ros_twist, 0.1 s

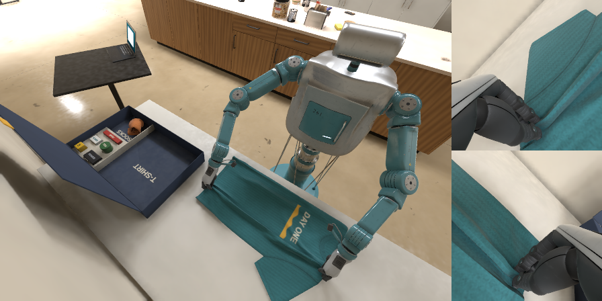R 641 -319 17, 3 0 -100, 100 -2 3, 0, tips 16 38 125, 23 51 126, 4 51 126. L 658 297 17, 3 0 -100, -100 2 -3, 0, tips 15 -36 126, 23 -51 126, 4 -51 126. Base. Camera 1019 53 980, -51 -37 -78, -60 80 1

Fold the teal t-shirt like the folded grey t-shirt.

right_twist: {linear: {x: 0.000, y: 0.000, z: 0.000}, angular: {x: 0.00, y: 0.00, z: 0.00}}
right_gripper: {position: 0.000}
right_thumb: {thumb_x: 0.000, thumb_y: 0.000, thumb_z: 0.000}
right_index: {index_x: 0.000, index_y: 0.000, index_z: 0.000}
right_middle: {middle_x: 0.000, middle_y: 0.000, middle_z: 0.000}
left_twist: {linear: {x: -0.006, y: 0.002, z: 0.000}, angular: {x: 0.00, y: 0.00, z: 0.00}}
left_gripper: {position: 0.000}
left_thumb: {thumb_x: 0.000, thumb_y: 0.000, thumb_z: 0.000}
left_index: {index_x: 0.000, index_y: 0.000, index_z: 0.000}
left_middle: {middle_x: 0.000, middle_y: 0.000, middle_z: 0.000}
cmd_vel: {linear: {x: 0.000, y: 0.000}, angular: {z: 0.00}}
